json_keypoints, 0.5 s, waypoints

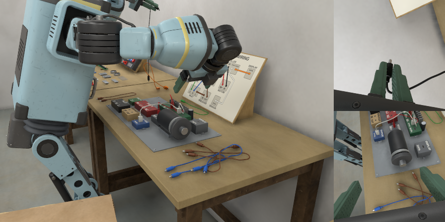R 300 -485 254, 0 70 -72, 100 0 -1, 100. L 514 232 461, 88 -18 -43, -26 58 -77, 11. Base. Camera -190 -1262 518, 43 83 -35, 89 -46 0
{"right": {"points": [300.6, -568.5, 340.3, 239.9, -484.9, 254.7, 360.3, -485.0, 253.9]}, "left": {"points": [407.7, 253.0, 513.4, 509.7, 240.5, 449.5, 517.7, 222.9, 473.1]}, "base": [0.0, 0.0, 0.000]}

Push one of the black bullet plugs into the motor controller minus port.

{"right": {"points": [300.3, -568.5, 340.4, 239.9, -484.3, 255.1, 360.3, -485.6, 253.5]}, "left": {"points": [407.7, 253.0, 513.4, 511.1, 237.5, 453.6, 516.3, 225.9, 469.1]}, "base": [0.3, 0.2, 0.000]}
